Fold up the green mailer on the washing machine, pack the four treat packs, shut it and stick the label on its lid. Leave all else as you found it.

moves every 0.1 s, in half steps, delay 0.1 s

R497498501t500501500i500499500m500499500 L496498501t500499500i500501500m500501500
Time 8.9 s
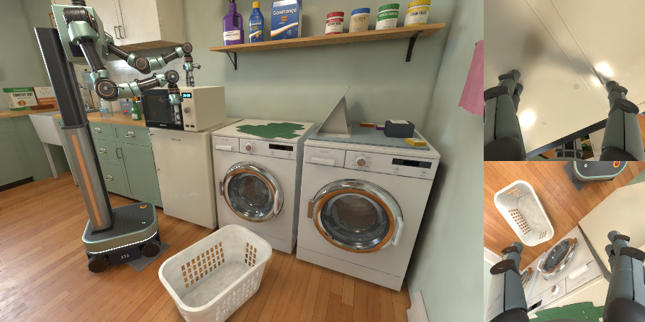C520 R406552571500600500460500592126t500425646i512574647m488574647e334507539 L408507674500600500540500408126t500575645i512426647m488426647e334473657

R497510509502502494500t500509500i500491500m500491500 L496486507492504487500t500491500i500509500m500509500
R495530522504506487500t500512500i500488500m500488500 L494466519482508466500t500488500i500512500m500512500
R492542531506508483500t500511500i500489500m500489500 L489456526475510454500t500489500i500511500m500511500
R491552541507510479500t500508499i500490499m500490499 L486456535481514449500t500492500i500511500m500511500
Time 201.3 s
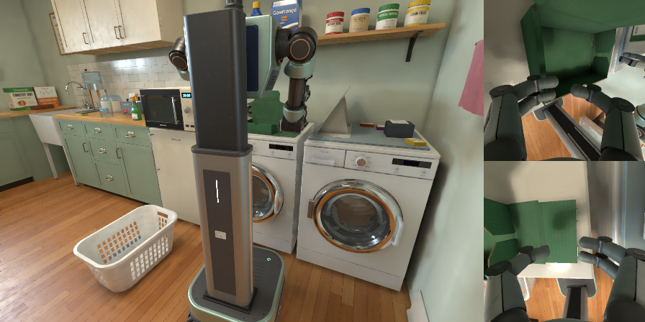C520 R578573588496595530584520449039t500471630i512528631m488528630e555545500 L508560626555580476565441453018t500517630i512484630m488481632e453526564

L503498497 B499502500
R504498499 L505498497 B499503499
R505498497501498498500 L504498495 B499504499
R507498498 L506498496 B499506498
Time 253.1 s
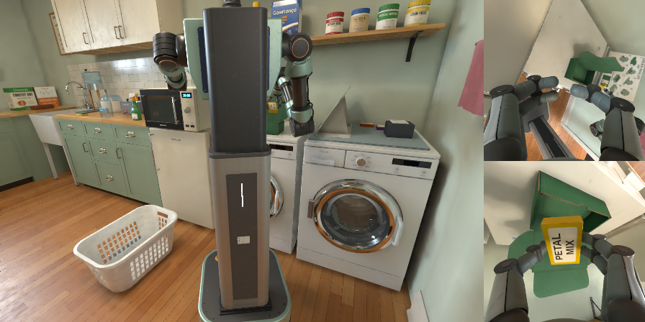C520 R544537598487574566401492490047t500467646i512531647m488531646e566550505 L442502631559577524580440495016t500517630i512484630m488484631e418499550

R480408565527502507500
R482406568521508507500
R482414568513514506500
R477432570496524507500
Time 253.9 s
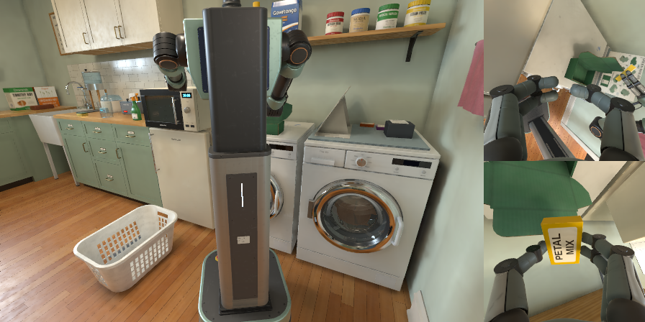C520 R533508626498571571402485512047t500467646i512531647m488531646e534531538 L442502631559577524580440495016t500517630i512484630m488484631e418499550

R468588483465516509500
R484606486467514504500
R496612492465514497500
R506608502464514494500
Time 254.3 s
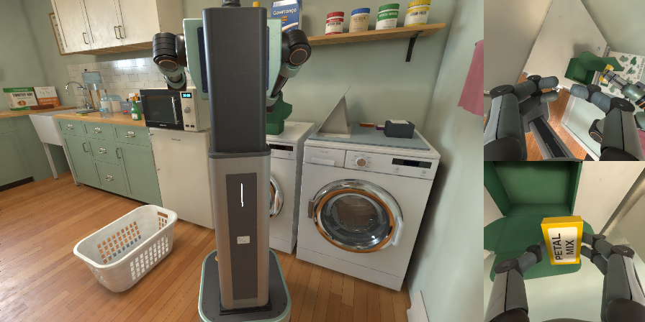C520 R526527624504589546406488531047t500467646i512531647m488531646e527528539 L442502631559577524580440495016t500517630i512484630m488484631e418499550

R515598507466512495500
R517582506475508500500
R515560499486504504500
R509532497494502504500
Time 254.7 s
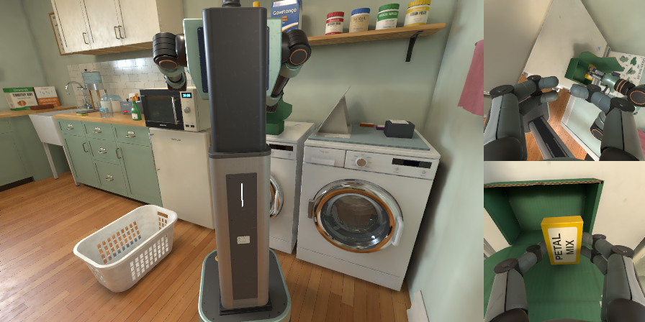C520 R528549625510597522409500541047t500467646i512531647m488531646e532528541 L442502631559577524580440495016t500517630i512484630m488484631e418499550

hold
R501498496500500500500
hold
R501498498
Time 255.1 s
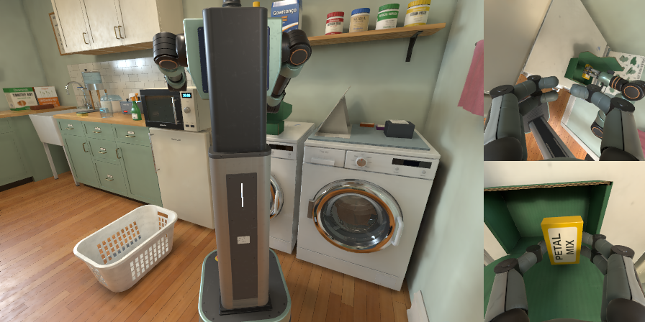C520 R529553625508598519409500541047t500467646i512531647m488531646e534528541 L442502631559577524580440495016t500517630i512484630m488484631e418499550

hold
R501510498
R499534496
R500552494
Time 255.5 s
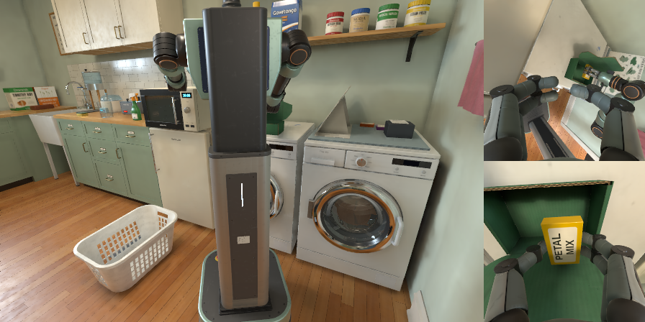C520 R529554625508598519409500541047t500467646i512531647m488531646e534529541 L442502631559577524580440495016t500517630i512484630m488484631e418499550

R500556494
R500556494
R500554494
R500546494
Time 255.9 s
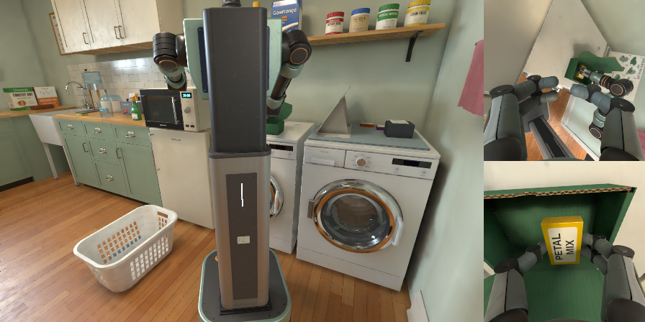C520 R528567624509598519409500541047t500467646i512531647m488531646e534532537 L442502631559577524580440495016t500517630i512484630m488484631e418499550

R501532496
R501524498
R501520498
R501516498t500505499i500495499m500496499
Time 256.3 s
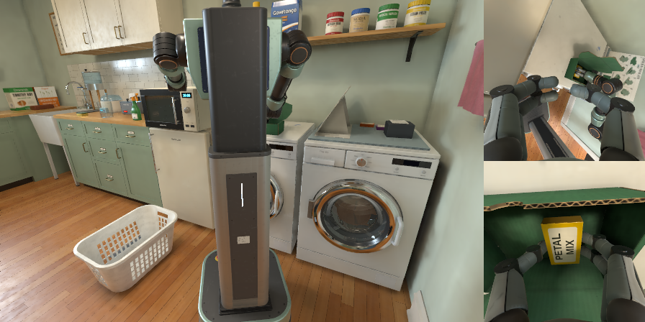C520 R528575623509598519409500541047t500467646i512531647m488531646e535534535 L442502631559577524580440495016t500517630i512484630m488484631e418499550

Rt500501500i500499500m500499500
Rt500498500i500502500m500502500
Rt500497500i500503500m500503500
Rt500497500i500504500m500504500
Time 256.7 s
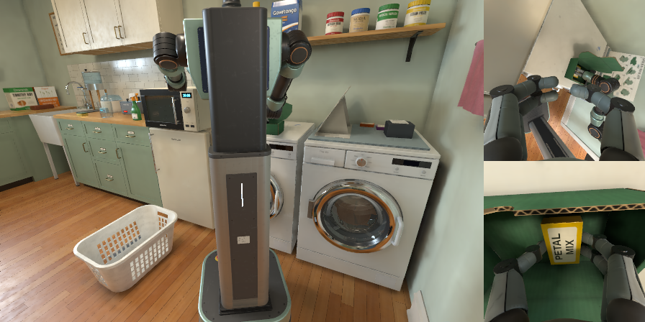C520 R529578624508598519409500541049t500465646i512532647m488532647e535535534 L442502631559577524580440495016t500517630i512484630m488484631e418499550

Rt500495500i500507500m500506500
Rt500496500
Ri500504500
hold
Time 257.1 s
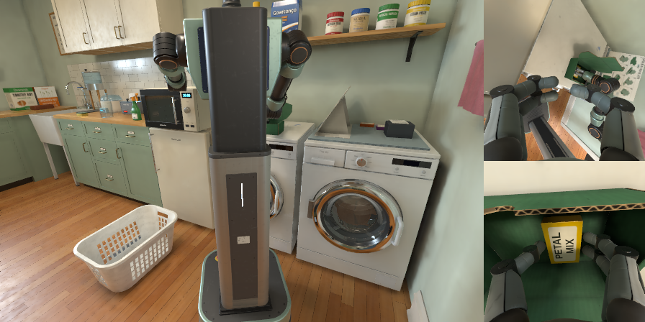C520 R528577623508598519409500541059t500461646i512538647m488537647e535535534 L442502631559577524580440495016t500517630i512484630m488484631e418499550

Rm500501500
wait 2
R506478483494502498500
R509454472490504499500
R500426475492504497500
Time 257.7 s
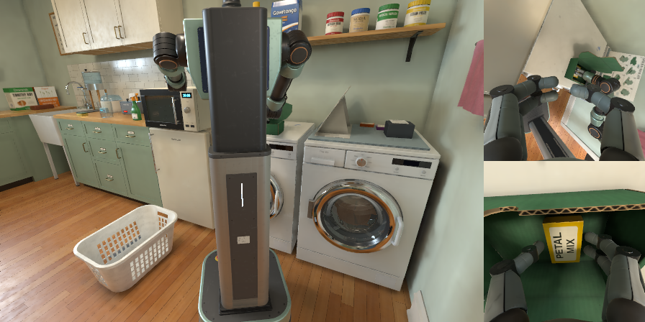C520 R529576622509598517409501542062t500460646i512539647m488539647e535534534 L442502631559577524580440495016t500517630i512484630m488484631e418499550

R493408483501502498500i500501500m500501500
R515418488518498508500
R546434488535494516500
R571452471542488514500
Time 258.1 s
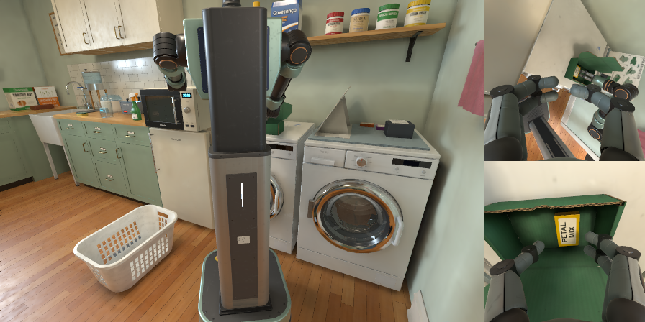C520 R530559619508598520410498543062t500460646i512539647m488539646e534534534 L442502631559577524580440495016t500517630i512484630m488484631e418499550

R582458456543486510500
R583456452540480501500
R580448461535470491500
R580444476527466482500
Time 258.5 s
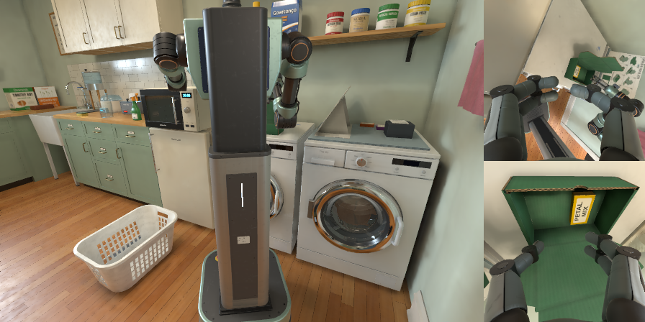C520 R546549612497587550406480529062t500460646i512539647m488539646e555546519 L442502631559577524580440495016t500517630i512484630m488484631e418499550

R584444494520466477500
R590442507515466475500
R594440516509472480500
R599432520505478485500
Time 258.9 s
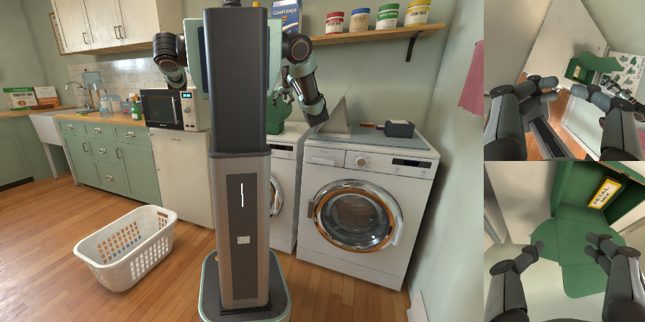C520 R564536610495578562400493501062t500460646i512540647m488539646e589538514 L442502631559577524580440495016t500517630i512484630m488484631e418499550

R594424516503486492500
R587416512503490499500
R576406506503492503500
R559406499503494509500
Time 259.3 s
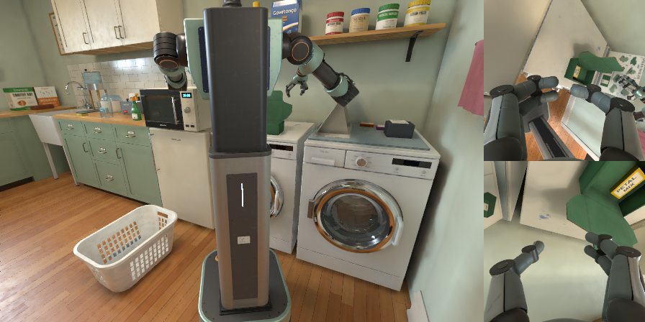C520 R584521615492577564401500488062t500460646i512540647m488539646e617513512 L442502631559577524580440495016t500517630i512484630m488484631e418499550

R544416494505498510500
R530436493504500508500
R513466494503500505500
R501488496
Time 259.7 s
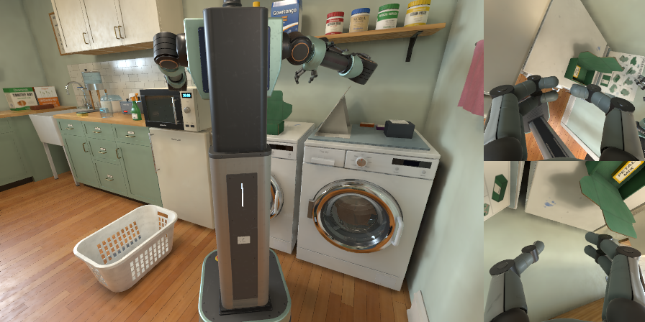C520 R595503614486574566401494486062t500460646i512540647m488539646e627492508 L442502631559577524580440495016t500517630i512484630m488484631e418499550

hold
hold
hold
hold
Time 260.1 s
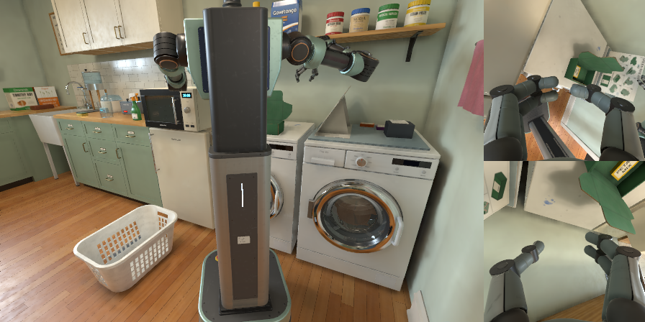C520 R595502615485574566401493486062t500460646i512540647m488539646e628491507 L442502631559577524580440495016t500517630i512484630m488484631e418499550

R498498493
hold
R498498493
hold
hold
